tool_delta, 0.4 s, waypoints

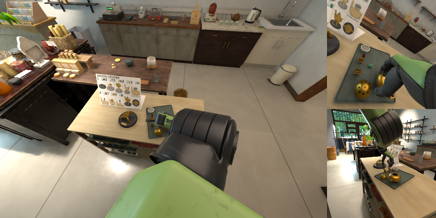R -20 737 399, -6 99 -10, 20 11 97, 43, tips 15 18 124, 23 75 126, 6 76 125, -10 40 66. Base. Head -58 54. Camera 873, 0 81 59, 100 0 0

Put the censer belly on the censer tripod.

R501500501t500500500i500500500m500500500r500500500 B500500433 E501500
